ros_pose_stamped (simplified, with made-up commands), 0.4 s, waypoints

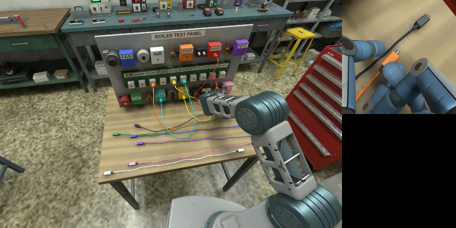R 655 -38 29, 51 -41 -75, -81 -53 -26, 6, tips 0 -39 157, -23 0 98, 0 -14 135, -1 0 151. Base. Head 9 50. Camera 16 175 697, 64 10 -76, 15 -99 0
pose: {position: {x: 0.6548, y: -0.0384, z: 0.0289}, orientation: {x: 0.804, y: -0.480, z: 0.348, w: 0.049}}
gripper: {position: 0.0059}
thumb: {thumb_x: 0.0000, thumb_y: -0.0393, thumb_z: 0.1574}
index: {index_x: -0.0234, index_y: 0.0000, index_z: 0.0983}
middle: {middle_x: 0.0000, middle_y: -0.0144, middle_z: 0.1346}
ring: {ring_x: -0.0013, ring_y: 0.0000, ring_z: 0.1509}
base: {forward: 0.0000, left: 0.0000, turn_left: 0.000}
head: {pan: 0.155, tilt: 0.864}

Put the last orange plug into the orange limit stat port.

pose: {position: {x: 0.6545, y: -0.0364, z: 0.0109}, orientation: {x: 0.805, y: -0.480, z: 0.346, w: 0.051}}
gripper: {position: 0.0110}
middle: {middle_x: 0.0000, middle_y: -0.0105, middle_z: 0.1397}
ring: {ring_x: 0.0031, ring_y: 0.0000, ring_z: 0.1478}
head: {pan: 0.142, tilt: 0.859}
